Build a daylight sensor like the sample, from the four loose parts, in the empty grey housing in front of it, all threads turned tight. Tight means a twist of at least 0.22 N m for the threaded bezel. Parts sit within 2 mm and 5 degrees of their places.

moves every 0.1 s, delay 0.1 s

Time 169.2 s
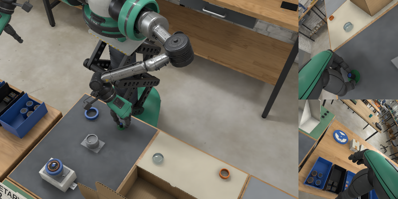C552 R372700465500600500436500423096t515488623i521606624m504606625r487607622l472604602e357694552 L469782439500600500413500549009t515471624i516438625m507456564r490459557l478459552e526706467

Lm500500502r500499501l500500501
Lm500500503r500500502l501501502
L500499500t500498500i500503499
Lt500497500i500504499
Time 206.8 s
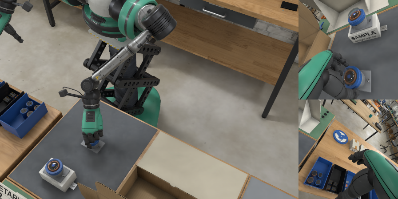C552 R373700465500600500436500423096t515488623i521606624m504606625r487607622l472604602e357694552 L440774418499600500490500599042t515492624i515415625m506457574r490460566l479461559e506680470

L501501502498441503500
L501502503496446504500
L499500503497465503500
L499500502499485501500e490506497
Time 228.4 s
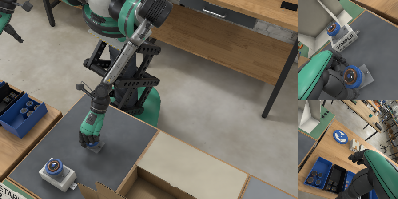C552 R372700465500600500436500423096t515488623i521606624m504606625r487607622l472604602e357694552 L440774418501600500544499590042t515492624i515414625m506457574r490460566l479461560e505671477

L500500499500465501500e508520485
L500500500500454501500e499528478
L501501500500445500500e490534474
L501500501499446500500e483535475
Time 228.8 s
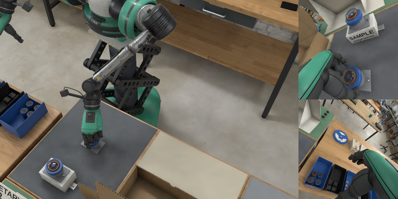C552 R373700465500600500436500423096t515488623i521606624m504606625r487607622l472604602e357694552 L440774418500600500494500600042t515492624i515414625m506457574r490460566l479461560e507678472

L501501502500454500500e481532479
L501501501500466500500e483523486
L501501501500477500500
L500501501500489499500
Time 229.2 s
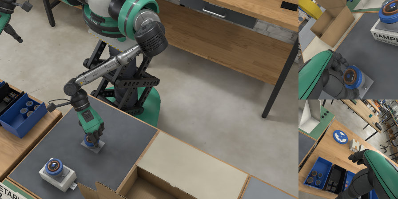C552 R372701465500600500436500423096t515488623i521606624m504606625r487607622l472604602e357694552 L441775418500600500438500578042t515492624i515414625m506457574r490460566l479461560e499691463

hold
L500499501501500500500
hold
Lt500499500i500501500
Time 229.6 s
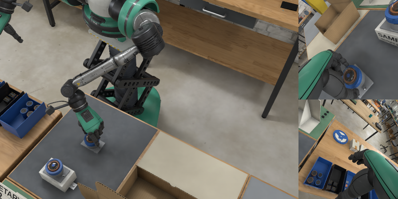C552 R372700465500600500436500423096t515488623i521606624m504606625r487607622l472604602e357694552 L440775418501600500435500576042t515492624i515414625m506457574r490460566l479461560e498691463

L500500500t500495500i500505500
L500500500500502500500
L500500500500506500500i500505500
L500500500500511500500t500501500i499500500
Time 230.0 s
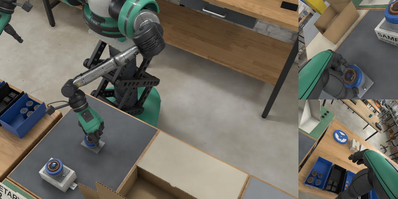C552 R372701465500600500436500423096t515488623i521606624m504606625r487607622l472604602e357694552 L440775418501600500438500578037t516489624i515418625m506457574r490460566l479461560e499691463

L500500500500522501500t500494500i501507500r500500499l500500499
L501500500500535500500t500485498i502516498m500500497r500500497l500500498
L501499500500544500500t501476496i503524496l501500497
L501500500500549500500m500500497r500500497
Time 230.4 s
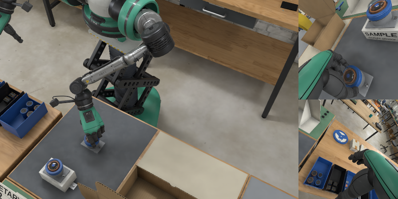C552 R372701465500600500436500423096t515488623i521606624m504606625r487607622l472604602e357694552 L440775418500600500476500597034t516488624i516420625m506457572r490460564l479461558e510692465

L500500500501552500500t501475496i502524496m500500497r500500497l501499497
L500500501501553500500m500500497r500500497
L500500500500550500500m500500497r500500497l500500498
L500500500500546501500t501477496i502525495m500500497r500500497l500500498
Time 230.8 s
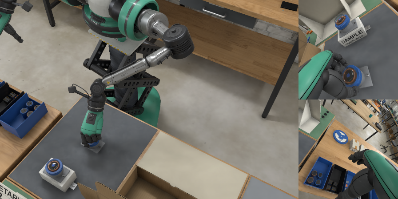C552 R373700465500600500436500423096t515488623i521606624m504606625r487607622l472604602e357694552 L440775418501600501546499589033t516487624i515420625m506456568r490460561l479460555e528700470

L501500500501543500500
L501500500501540500500m500500497r500499497l500499498
L501500500501538500500
L501500500501538501500m500500497l500499498
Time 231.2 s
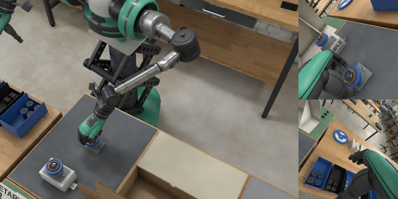C552 R372701465500600500436500423096t515488623i521606624m504606625r487607622l472604602e357694552 L440774418501600500583500556033t516487624i514420625m506456565r490459558l479460553e532704471

L501500500501539500500
L501500500501540500500t499476496m500499498r500499499l500499499
L501500500501541500500
L501500500501536500500
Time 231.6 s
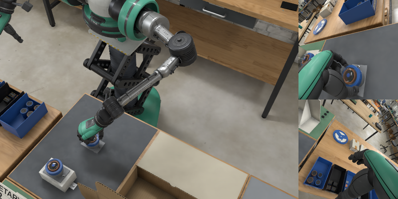C552 R372700465500600500436500423096t515488623i521606624m504606625r487607622l472604602e357694552 L440774417500600499600500498034t517487625i514420625m506456563r490458556l478459551e527707467

L501499500501526500500t499477496m500499500r499499499
L501499500501517500500
L500499500501514500500
L501499500501513500500
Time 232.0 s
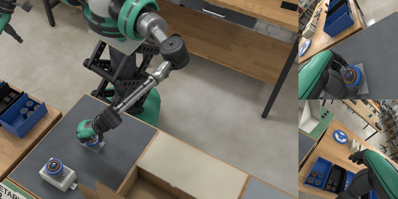C552 R372700465500600500436500423096t515488623i521606624m504606625r487607622l472604602e357694552 L440774417499600500595500469034t516487625i514420625m506455563r490458556l478458551e521707464

L501499500501513500500
L501499500500518499500
L501499500500528499500
L501499500499536501500
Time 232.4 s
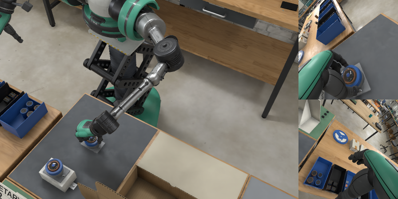C552 R372700465500600500436500423096t515488623i521606624m504606625r487607622l472604602e357694552 L440775418499600500583500445034t516486625i514420625m506455563r490458556l478458551e513708461

L501499500497539503500
L502500501495539506500
L503500501494538509500t496477496r500499500
L503500501495533509500
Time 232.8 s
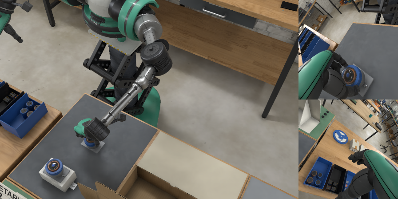C552 R372701465500600500436500423096t515488623i521606624m504606625r487607622l472604602e357694552 L440775418489599495544501410034t520486625i513420625m506455563r490458556l478458551e504709459

L500500500501494498500
Lt491478495i505525495
hold
hold
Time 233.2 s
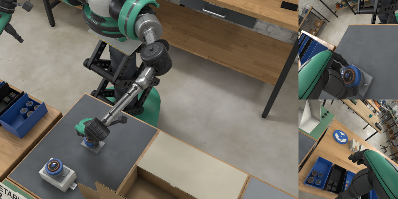C552 R373700465500600500436500423096t515488623i521606624m504606625r487607622l472604602e357694552 L441775418491599496549501413034t515486624i516420625m506455563r490457556l478458551e505709459

Lt498477496i502525495
L499499499500501500500
L499499499499503500500
L499499499499506499500
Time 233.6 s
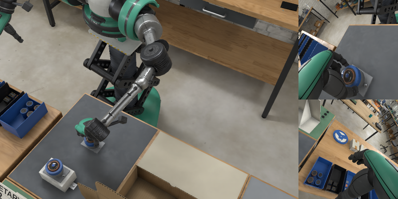C552 R373700465500600500436500423096t515488623i521606624m504606625r487607622l472604602e357694552 L441775418491599496547501412034t516486624i515420625m506455563r490457556l478458551e504709459

L498499499499507499500
L498499499500507499500
L499499499500506500500
L499499500500506500500
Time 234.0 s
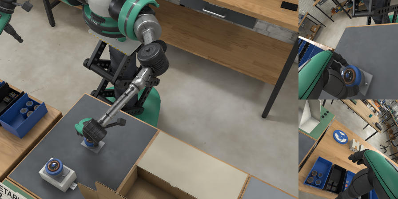C552 R372700465500600500436500423096t515488623i521606624m504606625r487607622l472604602e357694552 L440775418491600496540500408034t518486625i515420625m506455563r490457556l478458551e502709458

Lt493478496
hold
hold
L499500500499501501500t495489499i502513499
Lt501500500i500500501
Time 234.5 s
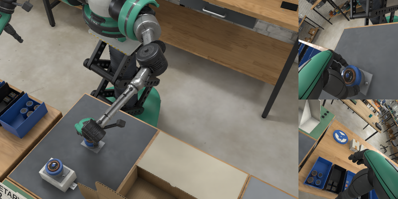C552 R373700465500600500436500423096t515488623i521606624m504606625r487607622l472604602e357694552 L440775418491599496537500407034t519486625i514420625m506455563r490457556l478458551e501710458

Lt500501500i500499500
Lt499502500i500499500
Lt498502500i500499500
L500497500501500499500t499503500i501498500
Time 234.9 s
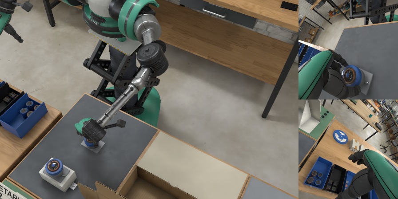C552 R372700465500600500436500423096t515488623i521606624m504606625r487607622l472604602e357694552 L440775417489599496536500407037t520488625i514417625m506455563r490457556l478458551e501710458

L500487500t498509500i501492500m500501504r500502503l500501501
L500475503501498498500t497508500i501492500m500502507r500503504l501502505
L501465511501492497500t496506500i500495500m500502507r500502506l500501504
L503460521502486496500i500499500m500501507l500501503
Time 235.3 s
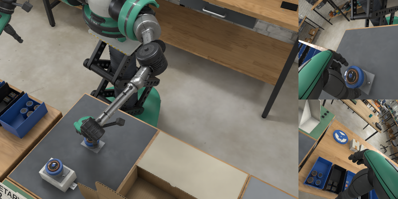C552 R372701465500600500436500423096t515488623i521606624m504606625r487607622l472604602e357694552 L440770418491600496537500407047t518495625i515411626m506456566r490459558l478460553e501708458

L504459531503482496500m500500505l500500502
L505461535503480495500r500500502
L504468532503484496500r500500502l501500502
L503475524502490498500r500500502
